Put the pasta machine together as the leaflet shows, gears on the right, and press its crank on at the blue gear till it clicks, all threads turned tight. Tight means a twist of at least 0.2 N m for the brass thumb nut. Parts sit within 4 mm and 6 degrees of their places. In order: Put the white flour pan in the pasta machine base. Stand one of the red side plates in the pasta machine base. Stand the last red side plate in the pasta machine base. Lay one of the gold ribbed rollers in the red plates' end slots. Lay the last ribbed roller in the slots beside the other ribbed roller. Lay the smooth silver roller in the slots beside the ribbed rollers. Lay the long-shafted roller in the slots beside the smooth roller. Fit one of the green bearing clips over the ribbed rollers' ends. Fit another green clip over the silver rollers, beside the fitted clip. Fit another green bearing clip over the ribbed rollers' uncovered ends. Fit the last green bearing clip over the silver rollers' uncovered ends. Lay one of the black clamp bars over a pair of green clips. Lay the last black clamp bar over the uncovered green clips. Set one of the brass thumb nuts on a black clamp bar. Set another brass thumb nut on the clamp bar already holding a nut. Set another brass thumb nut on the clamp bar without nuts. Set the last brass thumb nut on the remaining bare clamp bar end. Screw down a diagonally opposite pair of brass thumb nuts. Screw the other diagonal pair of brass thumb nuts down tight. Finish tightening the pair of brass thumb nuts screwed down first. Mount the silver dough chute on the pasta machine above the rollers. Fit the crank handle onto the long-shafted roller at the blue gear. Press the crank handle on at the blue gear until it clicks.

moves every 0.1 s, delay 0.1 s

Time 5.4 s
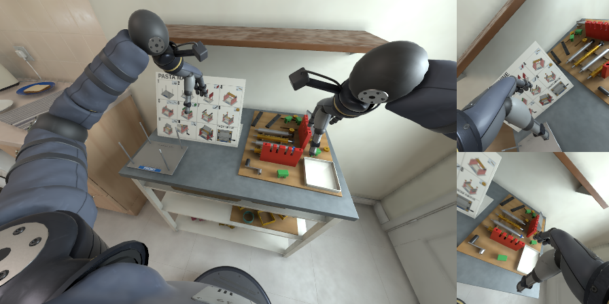C547 R554566331500600500535500594096t515488623i521606624m504606625r487607622l472604602e614536268 L470561371500600500465500406096t515512623i521394624m504394625r487393622l472396602e398556323 E521546

hold
B500500503
B500500512
B500500524
L498500500 B500500536
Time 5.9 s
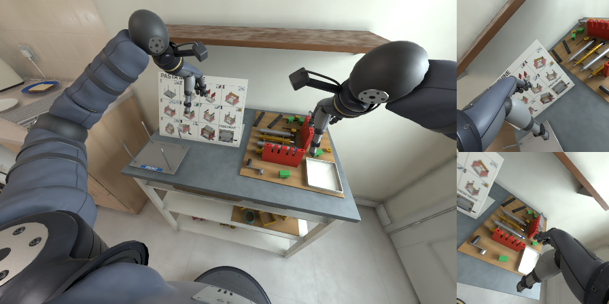C546 R554566331500600500535500594096t515488623i521606624m504606625r487607622l472604602e614536267 L470561371500600500465500406096t515512623i521394624m504394625r487393622l472396602e398556324 E521546

L497500500 B500500546
R498500500 B500500555
R498500500 B500500563
L499500499 B500500570
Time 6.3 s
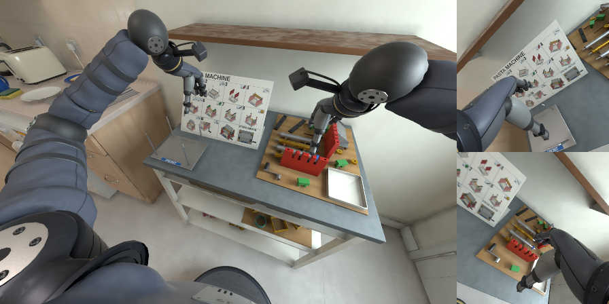C547 R554566331500600500535500594096t515488623i521606624m504606625r487607622l472604602e615536265 L470561371500600500465500406096t515512623i521394624m504394625r487393622l472396602e400555325 E521546

B500500574
R499499500 B500500577
B500500578
B500500577
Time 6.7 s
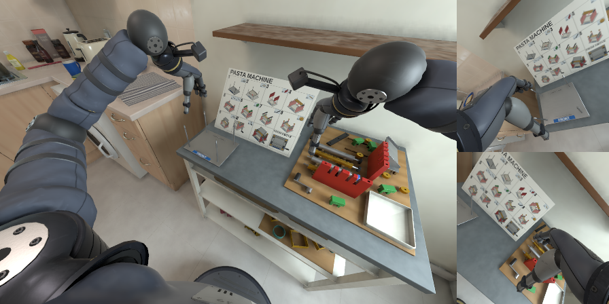C547 R554566332500600500535500594096t515488623i521606624m504606625r487607622l472604602e615536265 L470561371500600500465500406096t515512623i521394624m504394625r487393622l472396602e401556326 E521546

B500500574
B500500570
B500500564
B500500556
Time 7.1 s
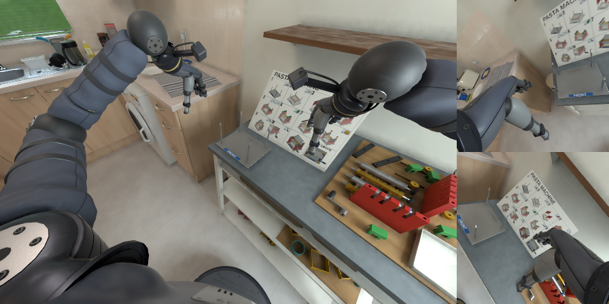C547 R554565332500600500535500594096t515488623i521606624m504606625r487607622l472604602e614536269 L470561371500600500465500406096t515512623i521394624m504394625r487393622l472396602e397556323 E521546

B500500546
B500500536
R502500499 L502499500 B500500525
B500500513
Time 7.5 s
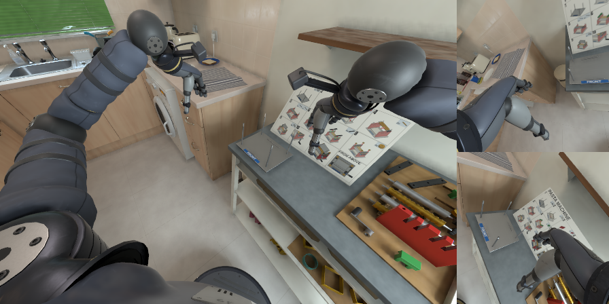C547 R554565332500600500535500594096t515488623i521606624m504606625r487607622l472604602e614536268 L470561371500600500465500406096t515512623i521394624m504394625r487393622l472396602e399556324 E521546

R502500499 L503500500
hold
hold
hold
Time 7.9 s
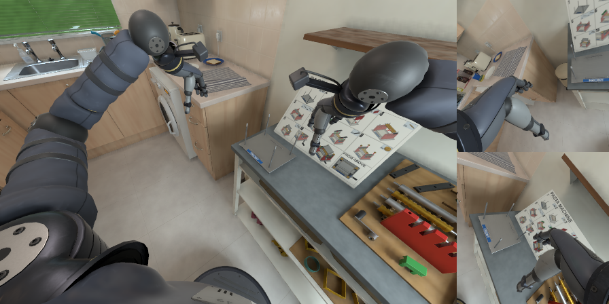C547 R554566331500600500535500594096t515488623i521606624m504606625r487607622l472604602e614536268 L471561371500600500465500406096t515512623i521394624m504394625r487393622l472396602e398556323 E521546

hold
E492499
E470496
E438491
